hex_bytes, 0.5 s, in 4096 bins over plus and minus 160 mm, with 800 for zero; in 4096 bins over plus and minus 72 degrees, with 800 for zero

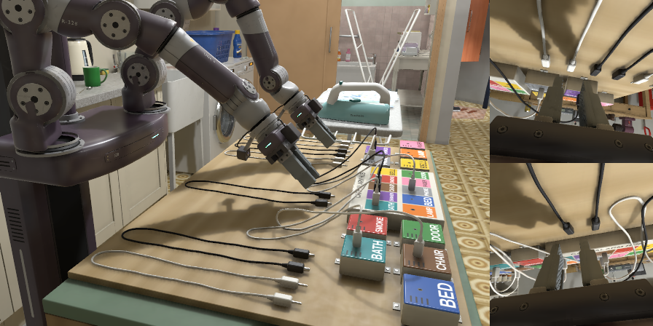R 135 320 836, 66 71 -25, 35 1 94, 26. L 230 319 1122, 68 71 -20, 29 0 96, 26. Base. Camera 390, 0 32 95, 100 0 0

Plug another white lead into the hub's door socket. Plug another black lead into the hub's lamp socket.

8B57D99FA7587FE771B9F8A17DEA1E81180280EBA6800800800
